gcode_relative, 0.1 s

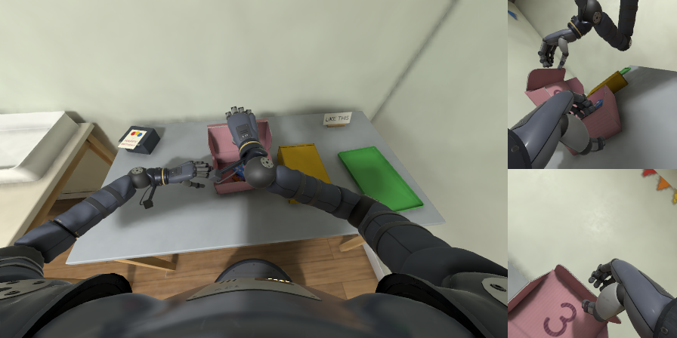R 540 57 1028, 77 14 -63, 58 29 76, 34, tips 15 23 124, 21 74 125, 4 71 125, -13 68 122, -28 72 110. L 459 180 825, 16 -61 -77, -18 75 -63, 52, tips 15 -13 125, 21 -80 126, 4 -81 125, -12 -81 122, -28 -83 109. Base. Head 0 55. Camera 121 -1 1392, 57 0 -82, 0 -100 0

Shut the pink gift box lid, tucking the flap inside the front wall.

T1 G91 G1 X4.1 Y3.5 Z8.6 A-0.1 B3.5 C-0.5 S45.2
T1 M100 (ring) 0.0 2.4 0.0
T1 M100 (little) 0.3 2.2 -0.7
T2 G91 G1 X0.0 Y0.0 Z0.0 A0.0 B0.0 C0.0 S38.0
